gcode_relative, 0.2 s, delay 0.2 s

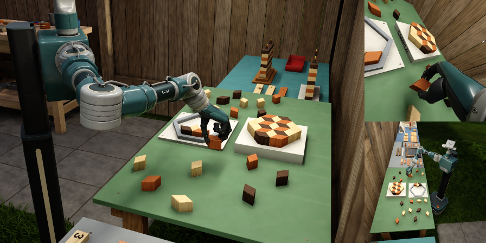R 462 -344 101, 0 -1 -100, 100 -8 0, 30, tips 15 23 125, 24 68 126, 6 68 126, -10 41 58, -22 41 53. Base. Camera -20 -1319 650, 32 85 -41, 94 -35 1

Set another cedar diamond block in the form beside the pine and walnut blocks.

G91 G1 X4.2 Y57.4 Z2.0 A-0.3 B0.0 C12.7 S15.1
